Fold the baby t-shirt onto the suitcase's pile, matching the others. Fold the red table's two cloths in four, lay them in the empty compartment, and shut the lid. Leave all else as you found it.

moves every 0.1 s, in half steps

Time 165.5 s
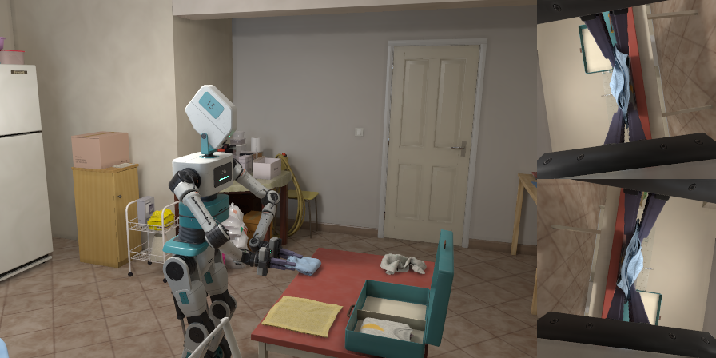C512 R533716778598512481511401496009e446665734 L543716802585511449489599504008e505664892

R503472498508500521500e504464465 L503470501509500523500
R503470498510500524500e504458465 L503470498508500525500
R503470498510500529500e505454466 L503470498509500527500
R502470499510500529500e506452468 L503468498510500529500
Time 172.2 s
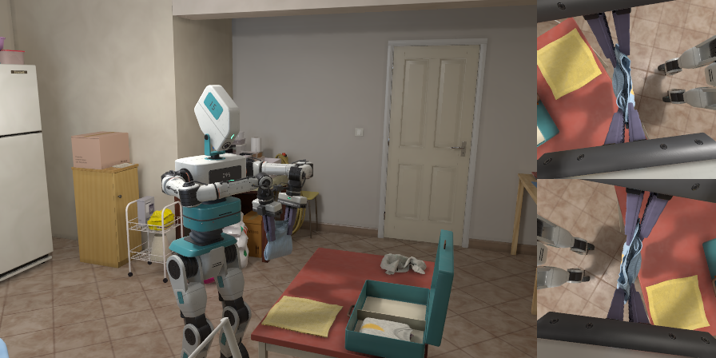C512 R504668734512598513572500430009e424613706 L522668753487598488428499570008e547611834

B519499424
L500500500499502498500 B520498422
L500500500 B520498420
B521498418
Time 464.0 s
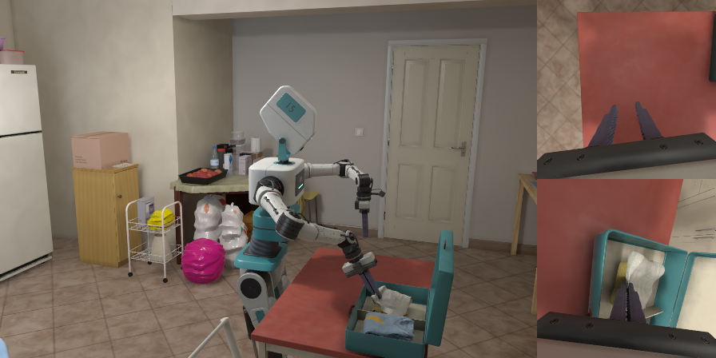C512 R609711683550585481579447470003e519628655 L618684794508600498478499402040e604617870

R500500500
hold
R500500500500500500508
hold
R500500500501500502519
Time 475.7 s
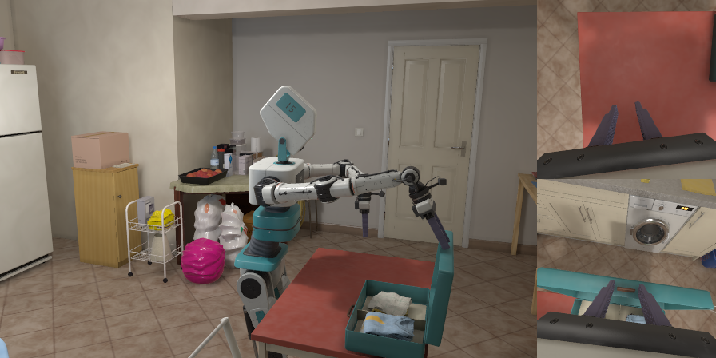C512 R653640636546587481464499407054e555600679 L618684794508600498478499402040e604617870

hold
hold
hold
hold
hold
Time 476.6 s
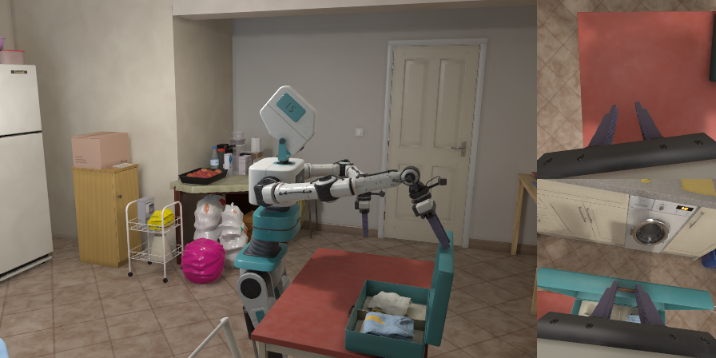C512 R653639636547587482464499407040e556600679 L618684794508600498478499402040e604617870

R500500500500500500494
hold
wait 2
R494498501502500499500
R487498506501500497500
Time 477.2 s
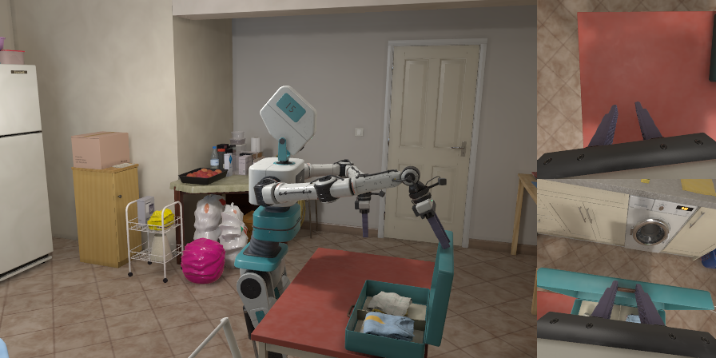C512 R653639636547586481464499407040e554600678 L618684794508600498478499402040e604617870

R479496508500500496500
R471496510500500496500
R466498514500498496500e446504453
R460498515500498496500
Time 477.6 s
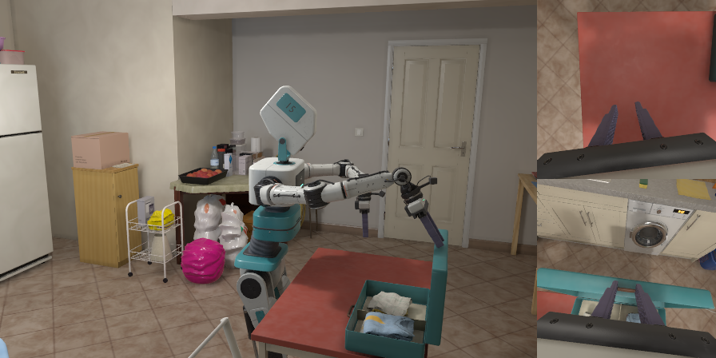C512 R648639638551584480463500407040e542603666 L618684794508600498478499402040e604617870

R457500517500498496500
R458502516499498494500
R458504516499500494500
R458506516500500496500
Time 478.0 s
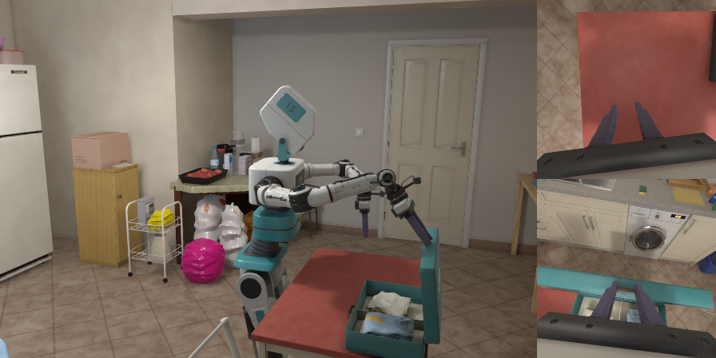C512 R638639642556580478464500407040e528606658 L618684794508600498478499402040e604617870

R458508516500500496500
R460510515500500496500
R460512515500500496500
R462514514500500496500
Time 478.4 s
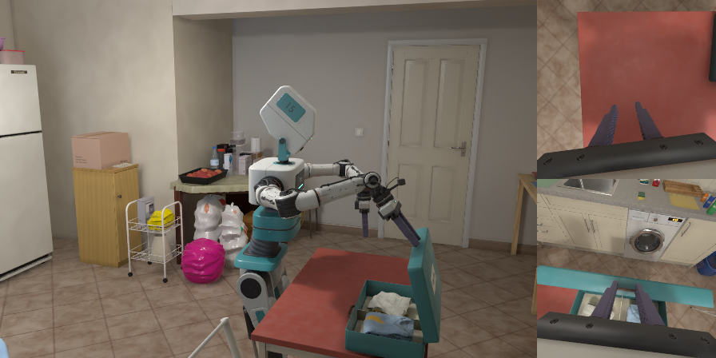C512 R629640645560576477464500407040e517609654 L618684794508600498478499402040e604617870

R462516514500500496500
R462518514500500496500
R462518514500500496500
R464520515500500496500
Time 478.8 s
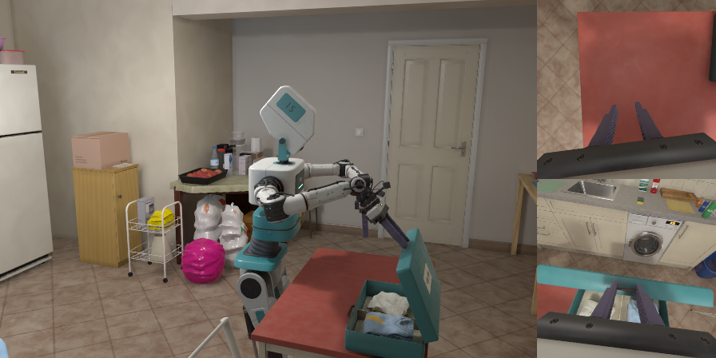C512 R621643649565572475464500407040e505612652 L618684794508600498478499402040e604617870

R470520512500500496500
R473518509500500496500
R485512507
hold
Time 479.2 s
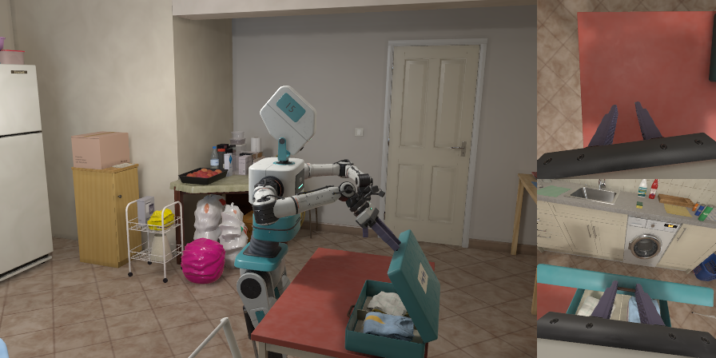C512 R615646651568569474464500407040e498613651 L618684794508600498478499402040e604617870

R502504499
hold
R500506500
R492512502500498500500
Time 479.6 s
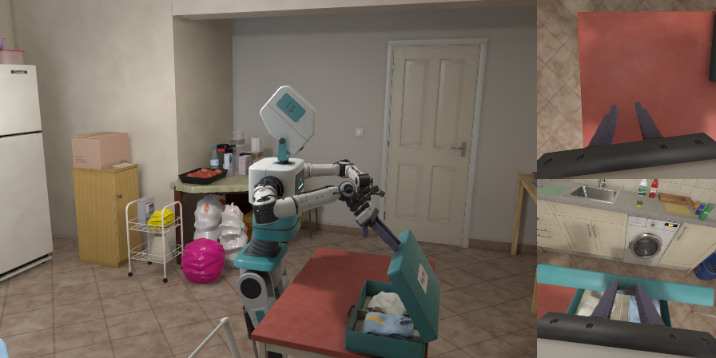C512 R615646651567569474464500407040e498613651 L618684794508600498478499402040e604617870

R483520506499498498500
R475528508499500498500
R471532510498500497500
R470534512500500496500
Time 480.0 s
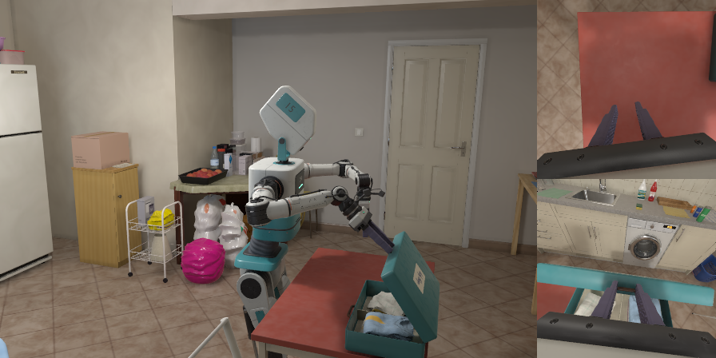C512 R610649653570566473464500407040e490615652 L618684794508600498478499402040e604617870

R470536512500500496500
R471536510498498497500
R473538509498498497500
R475538508499500494500
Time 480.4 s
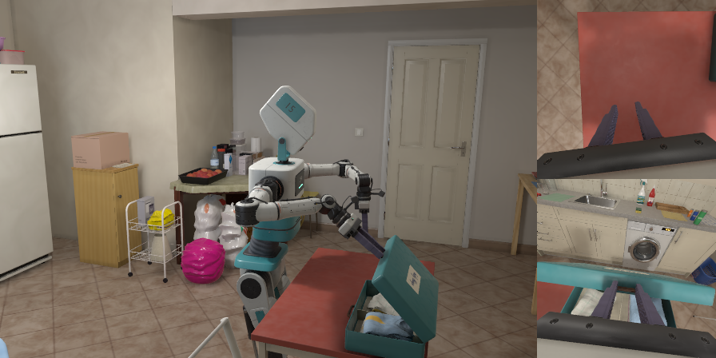C512 R602656656574561472464500407040e481616653 L618684794508600498478499402040e604617870

R476540507499500494500
R478540506500500496500
R478540506500500496500
R479540508499500494500
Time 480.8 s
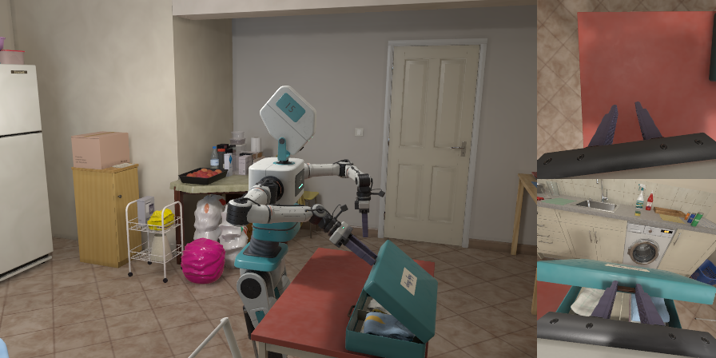C512 R596663658577556470464500407040e473616655 L618684794508600498478499402040e604617870

R479540508499500494500
R481540507499500494500
R481540507499500494500
R483540506499500494500
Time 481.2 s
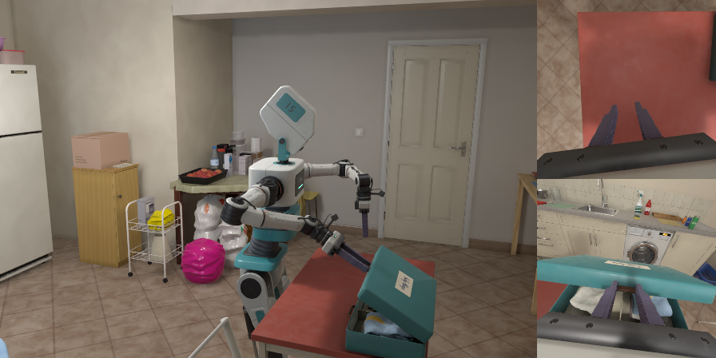C512 R591671660580551469464500407040e469615657 L618684794508600498478499402040e604617870

R483542506497498495500
R484542505499498494500
R486542504499500494500
R486542504499500494500
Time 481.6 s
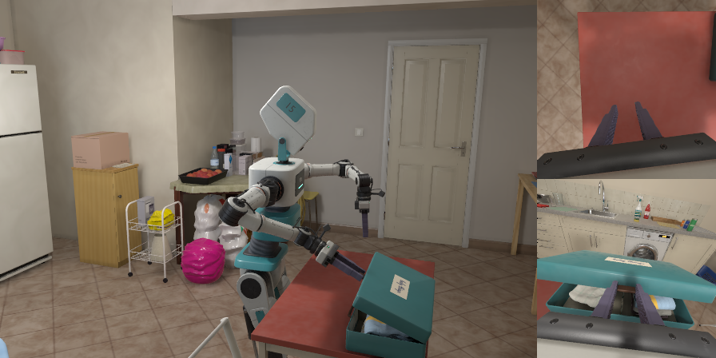C512 R587679661583546468464500407040e469616657 L618684794508600498478499402040e604617870

R489542505499500494500
R490538503497500495500
R492534502498500497500
R492532502498500497500
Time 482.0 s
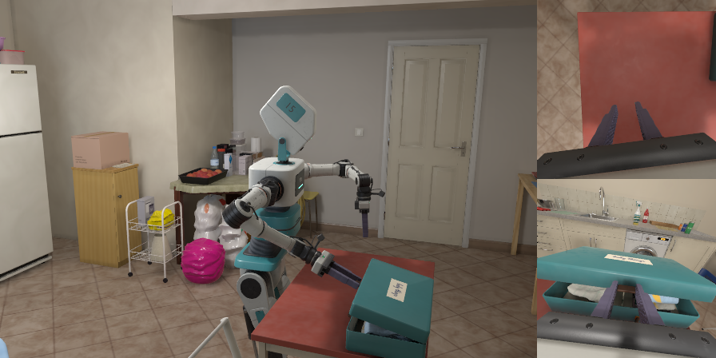C512 R585688662585541467464500407040e473617655 L618684794508600498478499402040e604617870

R492532502498500497500
R494528501498500497500
R496522500
R498514501500498500500
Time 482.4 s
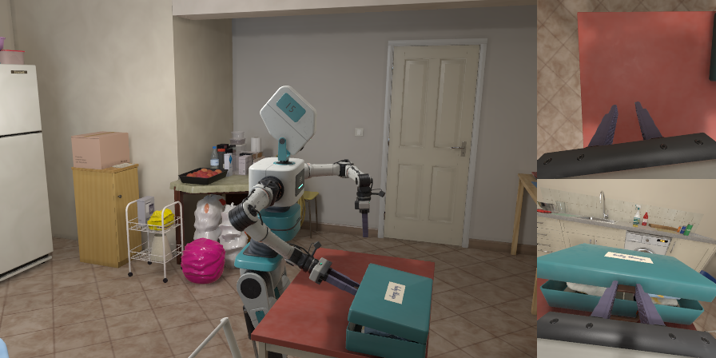C512 R584693663587537467464500407040e478619654 L618684794508600498478499402040e604617870

hold
hold
hold
hold
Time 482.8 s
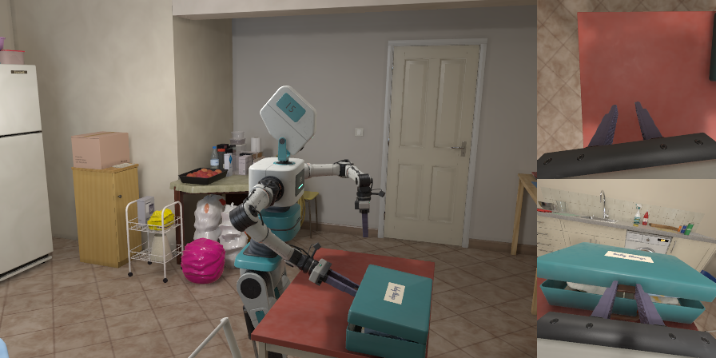C512 R583694663587537467465500406040e478619654 L618684794508600498478499402040e604617870

R498504501
R497508502500500500500
R495510503
R495510503
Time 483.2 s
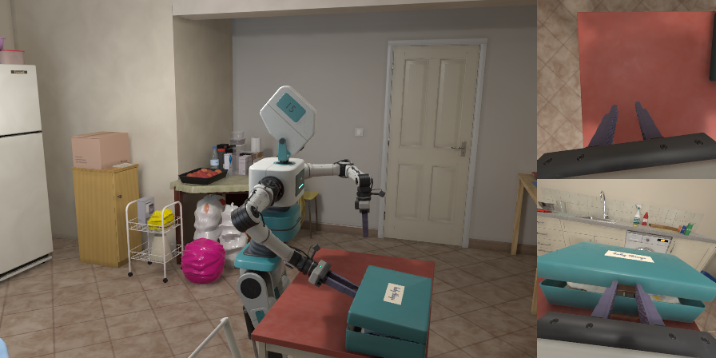C512 R583696663587536467464500407040e479620654 L618684794508600498478500402040e604617870

R495512503500500500500
R494512501
R497512502500500500500
R497512502500500500500
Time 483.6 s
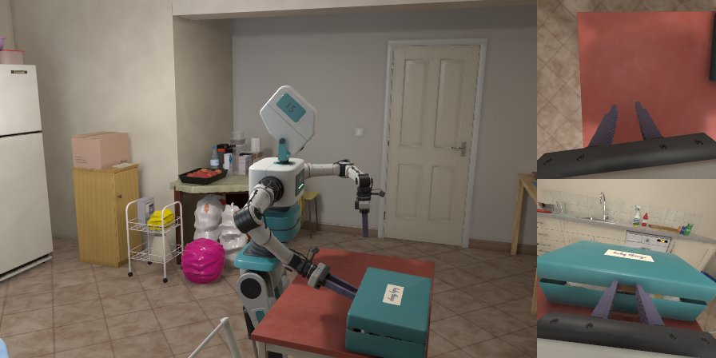C512 R583698663588535466464500407040e482621653 L618684794508600498478499402040e604617870

R497512502
R497512502502500499500
R497512502
R497512502500500500500
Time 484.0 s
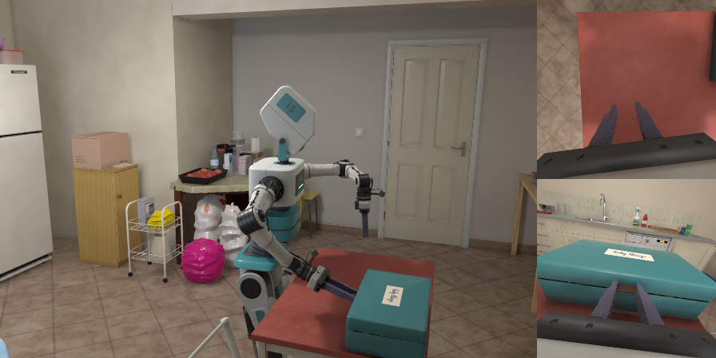C512 R582700663588533466464500407040e484622653 L618684794508600498478499402040e604617870

R497510502
R497510502500500500500
R497510502
R497512502
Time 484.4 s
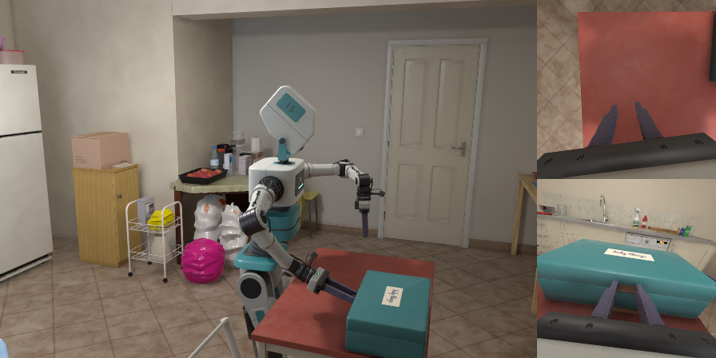C512 R582701663588532466464500407040e486623652 L618684794508600498478499402040e604617870

R500500500500500500500
R498500501
hold
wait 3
R497500502501500502500 L500500500500500500505
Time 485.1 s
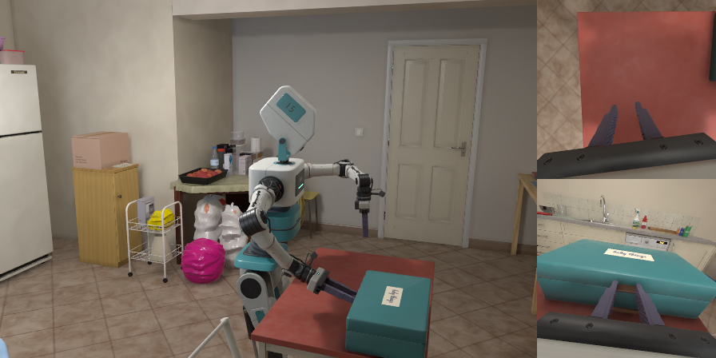C512 R582701663588532466464500407040e486623653 L618684794508600498478499402040e604617870

R497500502501498502522 L500500500500500500510
hold
R497500502502500503529 L498500501499500498517
R485496507503500505500 L496498505
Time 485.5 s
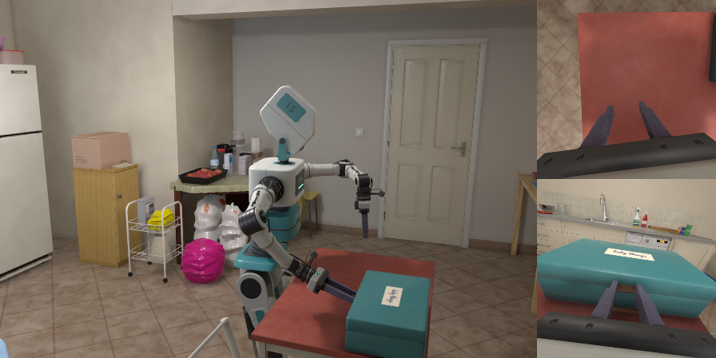C512 R582701664588534467464500407045e485623653 L618684794508600497478499402057e604617871

R472492512503500510535 L491496508499500498508
R468488513505500511500 L489494509
R467488508505500511505 L489494509499500498507
R466494495507500519500 L487494510499500498500
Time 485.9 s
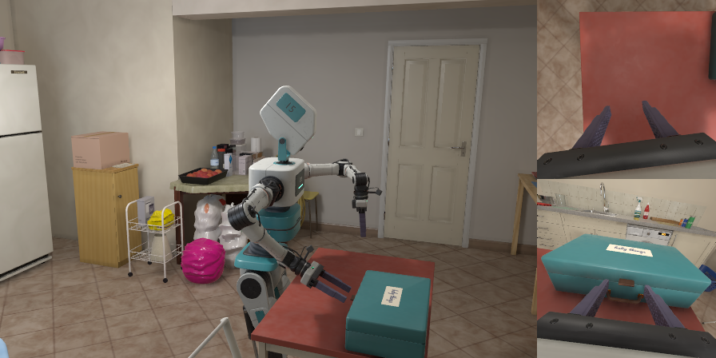C512 R574699666584543468464500407080e476619654 L616683796510599496478499402072e603617873

R465496484510500529505 L487494513498500497506
R465494481512500530500e437456527 L488496514
R464494482512500530505 L487496513499500498507
R462496481513500532500 L487494513501500497500
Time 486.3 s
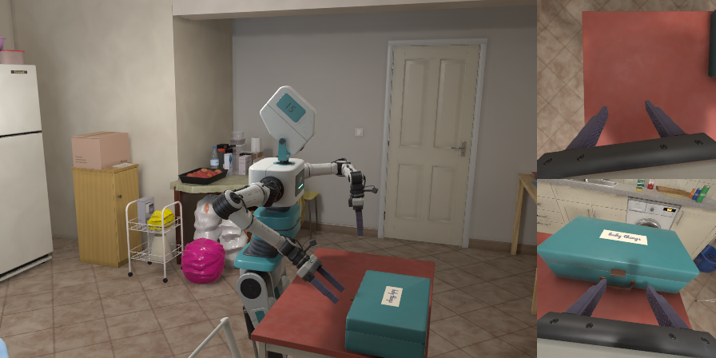C512 R566698662572564472464500407090e463610660 L613682799512599495478498402085e601617877

R462494481512500530500 L487494513501500497504
R465494484512500528500 L488496512499500498500
R467494488511500526505 L488498512499500498503
R469494488509500527500 L488498512499500498500
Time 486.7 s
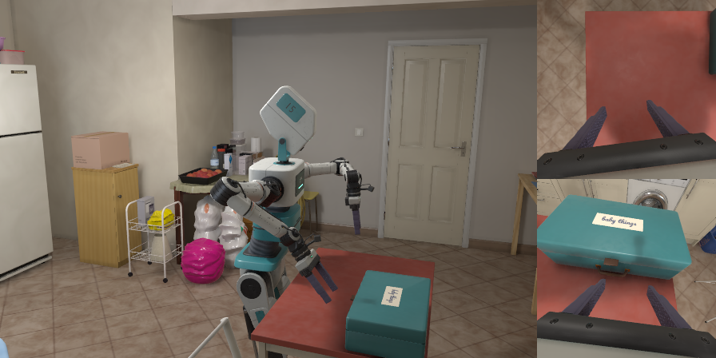C512 R559697659559578478464500407095e461598663 L610681801514599495478498403092e600616880

R469494488509500527500 L489498509499500498504
R469492488510500524500 L489498509499500498500
R469490488510500524505 L489496509499500498504
R467490488509500527500 L490496511
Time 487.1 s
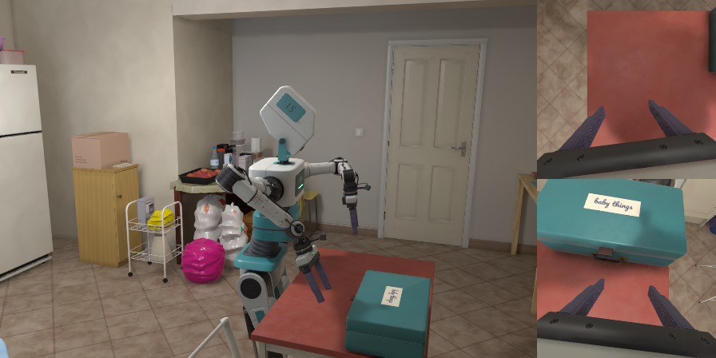C512 R552694656540590485465500406100e466587664 L607680804515599494478497403100e598616883

R470492490510500524500 L490498511501500497500
R484496496507500515500
hold
R498500501 L500500500
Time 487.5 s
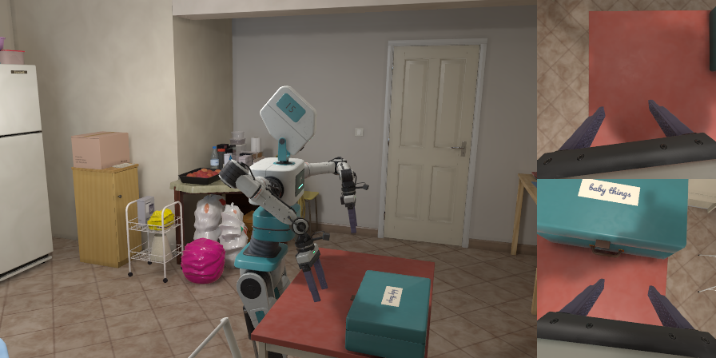C512 R549694655531594488465500406100e469583665 L606680805517598494478498403100e597616884

hold
hold
hold
hold
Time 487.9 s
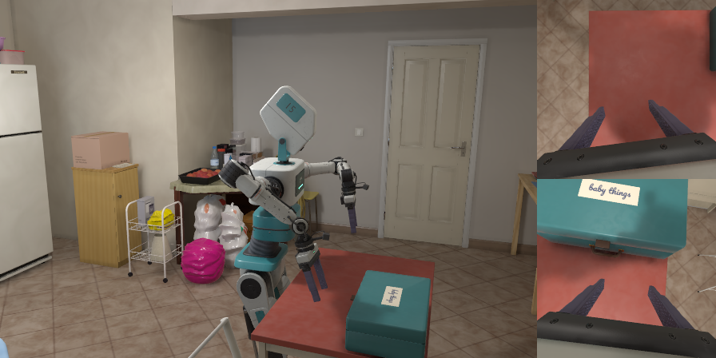C512 R549694655531594488465500406100e469583665 L606680805516598494478498403100e598616884

hold
hold
hold
hold
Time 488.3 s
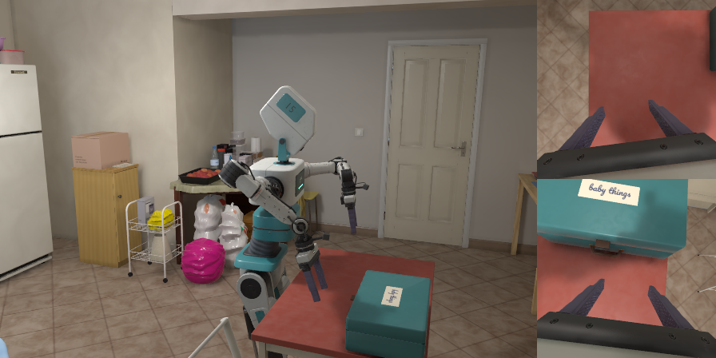C512 R549694655531594488465500406100e469583665 L606680805516598494478498403100e598616884

done
